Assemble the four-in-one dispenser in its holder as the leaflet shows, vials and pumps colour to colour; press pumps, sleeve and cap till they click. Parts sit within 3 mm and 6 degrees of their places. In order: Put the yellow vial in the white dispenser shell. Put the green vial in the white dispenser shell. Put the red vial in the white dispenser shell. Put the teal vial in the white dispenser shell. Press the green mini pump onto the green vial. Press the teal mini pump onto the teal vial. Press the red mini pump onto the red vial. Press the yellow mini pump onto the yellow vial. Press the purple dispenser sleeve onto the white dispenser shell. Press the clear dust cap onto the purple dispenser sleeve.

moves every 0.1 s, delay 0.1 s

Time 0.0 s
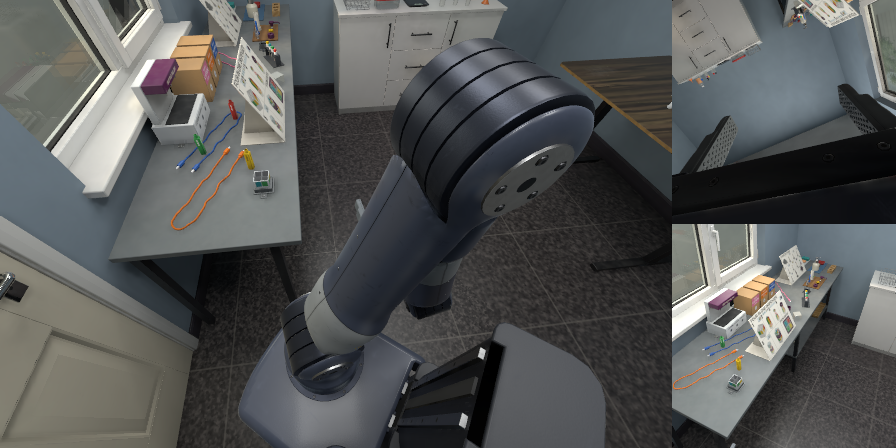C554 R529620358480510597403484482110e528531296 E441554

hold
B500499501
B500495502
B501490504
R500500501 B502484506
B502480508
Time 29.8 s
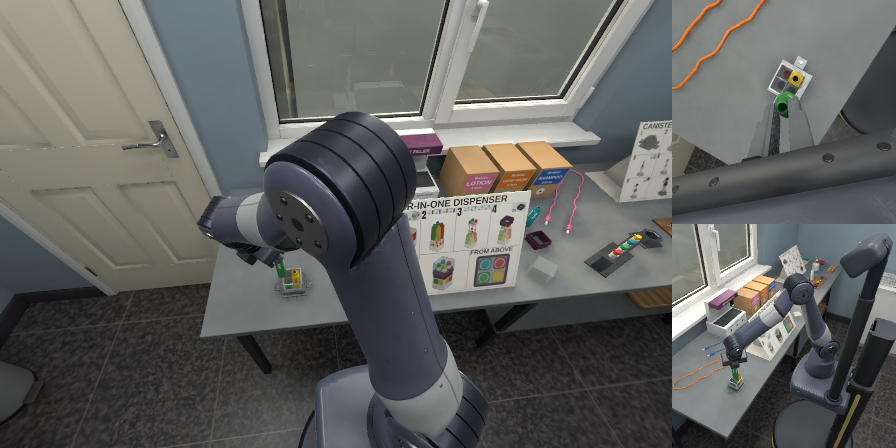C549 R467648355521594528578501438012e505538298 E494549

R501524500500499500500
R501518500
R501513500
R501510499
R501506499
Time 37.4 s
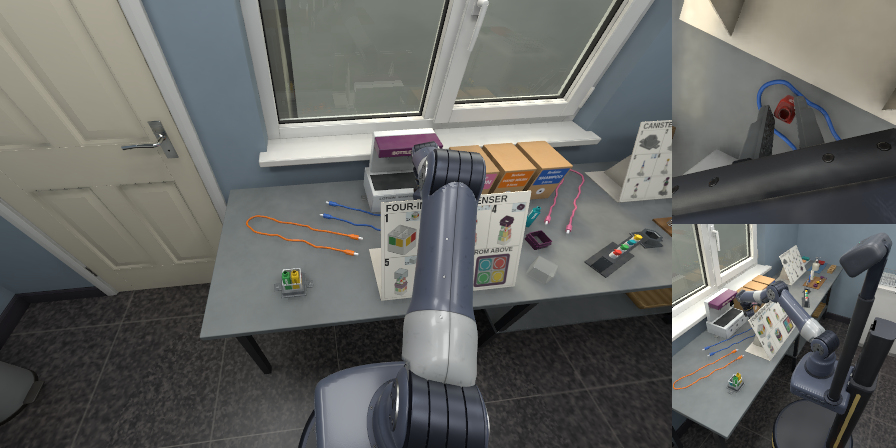C549 R582674411526594477434500425015e553579351 E494549

hold
hold
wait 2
R500485499
R499468498500499500500
R496452497500496500500
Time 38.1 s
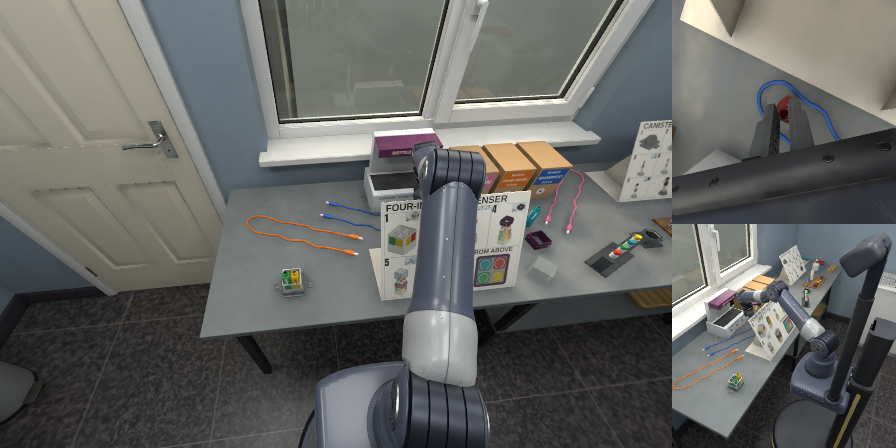C549 R582672411526594477434500425012e553578350 E494549

R493444495500494500500
R488439494500493501500
R484439492500492501500
R480442489500490500500
R475443486500489500500
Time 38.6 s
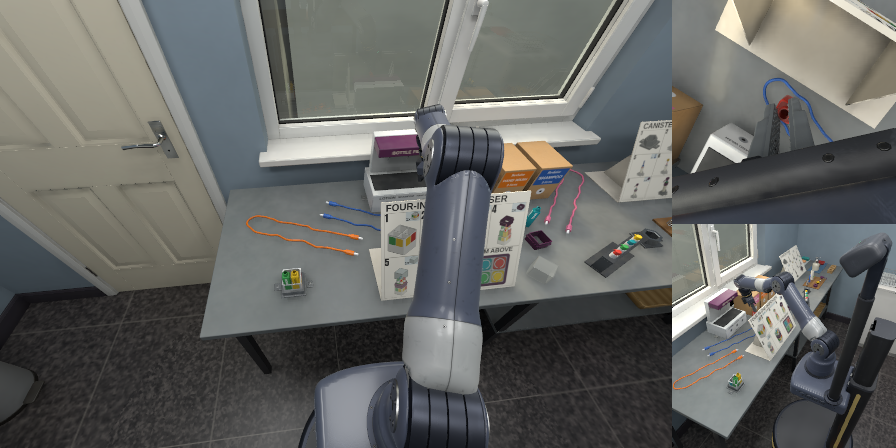C549 R576640408528594481445500417012e547557337 E494549

R472445485500489501500
R471447486500489501500
R468449484499488500500
R465452482499487500500
R460458480500486500500
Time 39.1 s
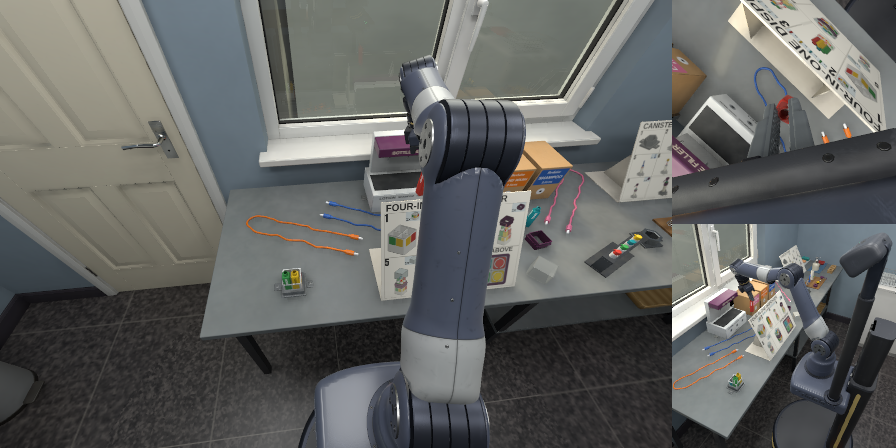C549 R561613402531594488463500407012e541545325 E494549

R455463477500484500500
R451472476500483500500
R448481475500482501500
R446489474499481501500
R444496474499480500500
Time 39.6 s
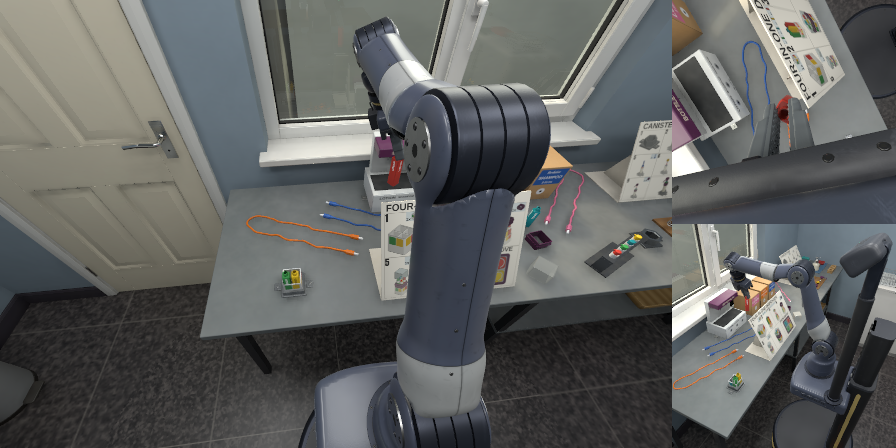C549 R537596390533594498493500400012e532535308 E494549

R445503475500479500500
R445509474500479501500
R447517475500479501500
R449525477500479500500
R452533478500480500500
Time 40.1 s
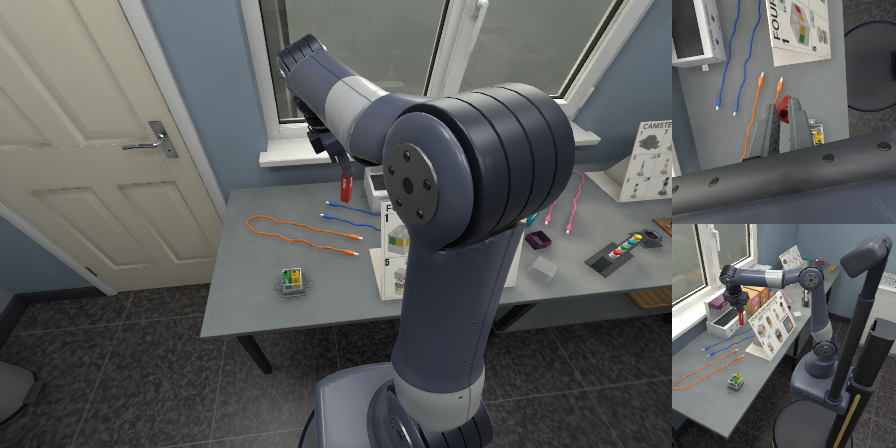C549 R504600374532594512536500407012e525531294 E494549

R457540480500481501500
R462546483500483501500
R465550485500484500500
R468552487500485500500
R471553487500485501500
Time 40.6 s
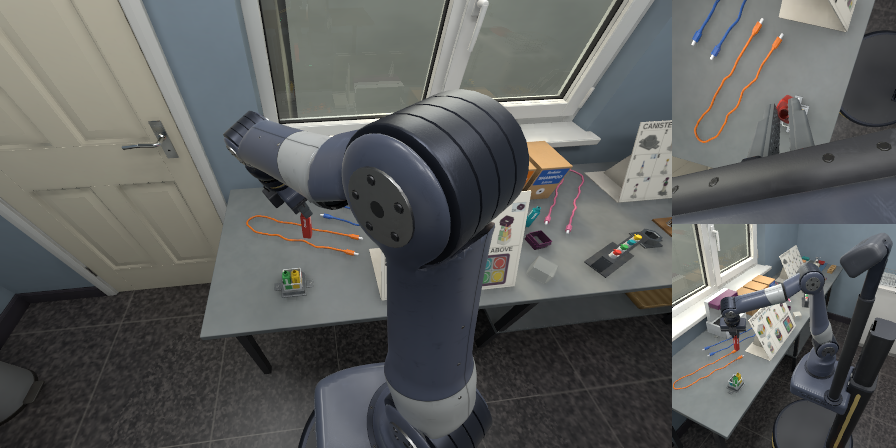C549 R484621365527594521562500422012e518532294 E494549

R475547489500487501500
R479538490500489500500
R486526493500493500500
R492516496500496501500
R497506498500498501500
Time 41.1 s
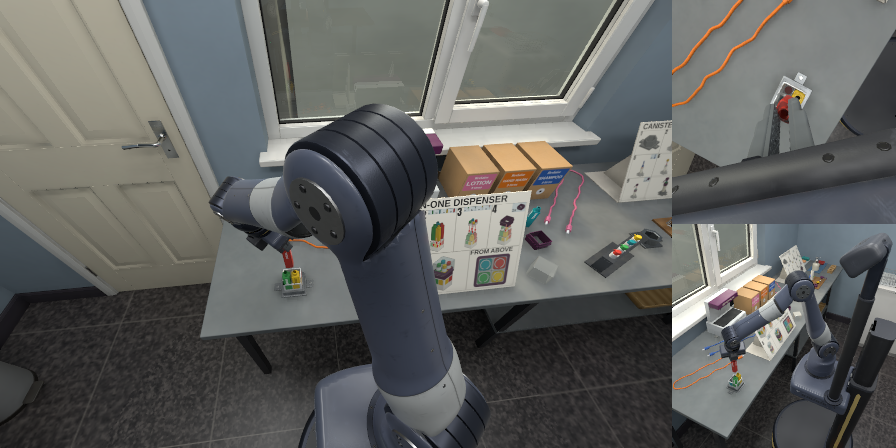C549 R471644359523594526577499437012e508537298 E494549

R500501499
hold
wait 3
R502500500
hold
R502500500
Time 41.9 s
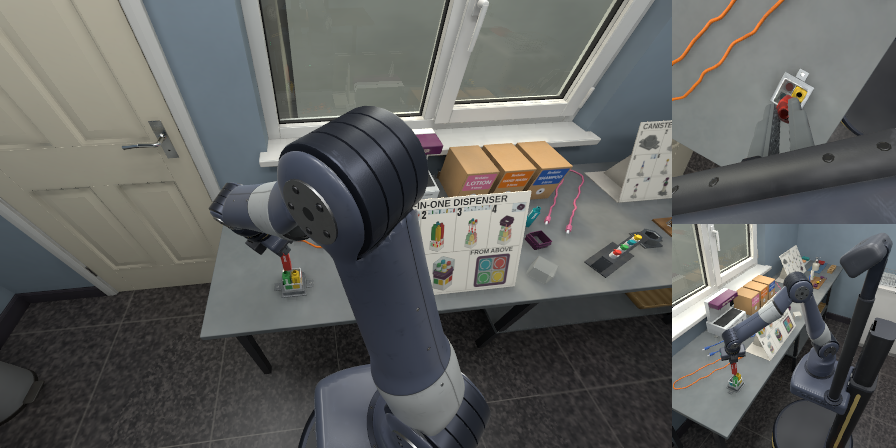C549 R470646359522594527578500438012e507537299 E494549

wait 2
R508504509
R515511517499500501500
R512521513
R505527505
R501525500
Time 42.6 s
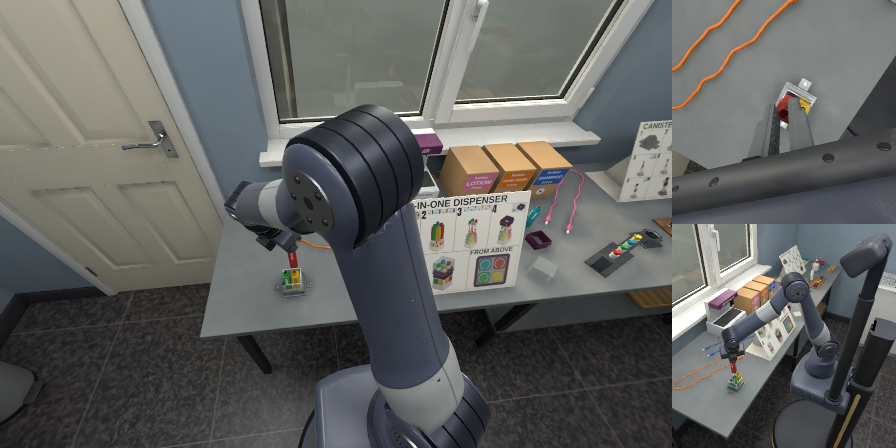C549 R474652364521594526578499438012e505540305 E494549

R500519500
R500513500
R501511499500499500500
R501506499
hold
